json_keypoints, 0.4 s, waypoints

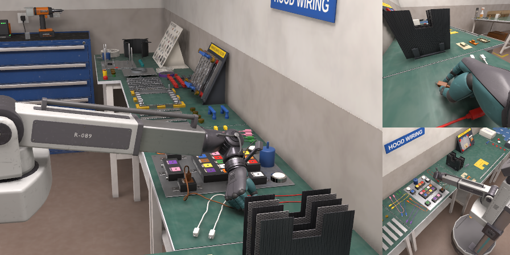R 721 -53 13, 51 -39 -76, -60 -80 0, 0, tips 16 38 121, 16 62 122, 7 32 74, -8 28 67, -17 31 59. Base. Camera 361 -1213 678, 14 94 -33, 99 -15 0
{"arm": {"points": [659.6, -6.0, 105.3, 727.3, -44.6, 13.5, 715.2, -60.5, 13.5], "thumb": [16.1, 37.9, 121.5], "index": [15.8, 61.8, 121.8], "middle": [6.5, 31.9, 74.5], "ring": [-7.9, 28.5, 67.1], "little": [-16.8, 31.1, 58.8]}, "base": [0.0, 0.0, 0.000]}

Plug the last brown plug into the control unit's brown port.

{"arm": {"points": [658.0, -0.4, 126.9, 724.6, -35.2, 32.8, 712.9, -51.5, 32.7], "thumb": [16.0, 43.1, 119.8], "index": [16.3, 56.1, 120.7], "middle": [6.5, 31.7, 74.2], "ring": [-8.1, 28.5, 66.4], "little": [-16.0, 30.5, 60.0]}}
